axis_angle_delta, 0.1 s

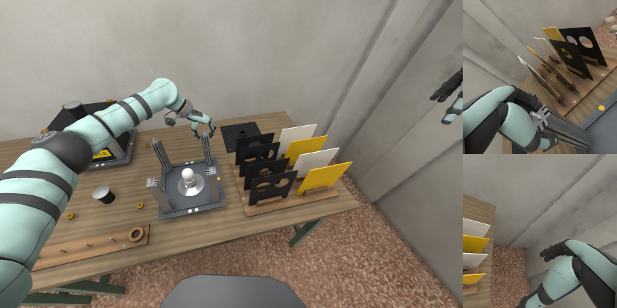R 442 -419 1207, 0 0 -100, 87 -50 0, 81, tips 13 -10 103, 18 89 104, 3 90 105. L 609 121 968, -3 -1 -100, -27 96 0, 34, tips 12 -14 104, 18 -61 106, 3 -61 105. Base. Head 2 42. Camera 129 2 1394, 67 3 -74, 3 -100 0

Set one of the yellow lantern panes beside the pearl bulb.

right position: 0.0 0.0 0.0
left position: 0.0 -0.1 1.5; rotation: 0.64 -0.71 -0.31 0.1; gripper: 3.5; thumb: 0.1 -0.1 0.0; index: 0.0 -0.2 0.0; middle: 0.0 -0.1 0.0
base: 0.0 0.0 0.0
head: 0.1 0.0
